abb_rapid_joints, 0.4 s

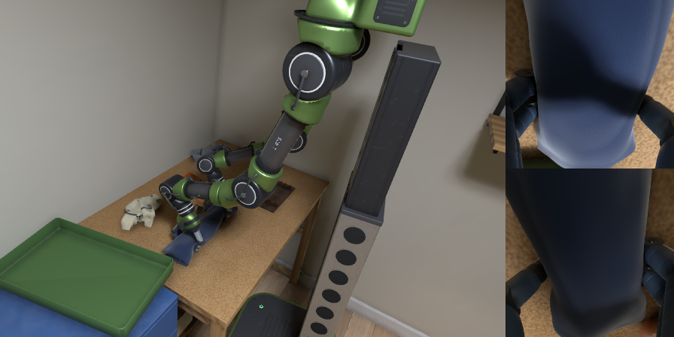R joints -23 12 58 19 -104 29, 400 -50 17, 1 0 -100, 99 -14 1, 54, tips 0 -36 145, 12 35 146, -12 36 147. L joints -11 11 59 2 -109 2, 420 155 18, 0 0 -100, -99 14 0, 56, tips 0 37 145, 12 -36 147, -12 -36 146. Torso joints 816. Base. Camera -36 956 939, 25 -81 -52, -92 -37 13
T_ROB_R: MoveAbsJ [-22.7,11.5,57.7,19.4,-103.8,29.3], vmax, fine, tool0;
T_ROB_R: g_MoveTo 54.5;
T_ROB_R: Set_thumb [0.0,-36.4,145.2];
T_ROB_R: Set_index [11.5,34.8,146.3];
T_ROB_R: Set_middle [-11.5,35.5,146.6];
T_ROB_L: MoveAbsJ [-10.5,10.7,58.9,1.7,-109.3,2.4], vmax, fine, tool0;
T_ROB_L: g_MoveTo 55.6;
T_ROB_L: Set_thumb [0.0,37.1,145.1];
T_ROB_L: Set_index [11.5,-35.5,146.6];
T_ROB_L: Set_middle [-11.5,-35.7,146.4];
Set_torso [815.9];
Set_base [0.0,0.0,0.0];

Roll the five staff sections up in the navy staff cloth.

T_ROB_R: MoveAbsJ [-22.9,10.4,60.9,19.6,-105.5,30.2], vmax, fine, tool0;
T_ROB_R: g_MoveTo 52.3;
T_ROB_R: Set_thumb [0.0,-34.9,145.2];
T_ROB_R: Set_index [11.5,33.7,146.3];
T_ROB_R: Set_middle [-11.5,34.4,146.5];
T_ROB_L: MoveAbsJ [-10.5,9.5,62.0,1.7,-111.1,2.4], vmax, fine, tool0;
T_ROB_L: g_MoveTo 53.4;
T_ROB_L: Set_thumb [0.0,35.4,145.0];
T_ROB_L: Set_index [11.5,-33.5,146.4];
T_ROB_L: Set_middle [-11.5,-35.9,146.4];
Set_base [-0.1,0.0,0.0];
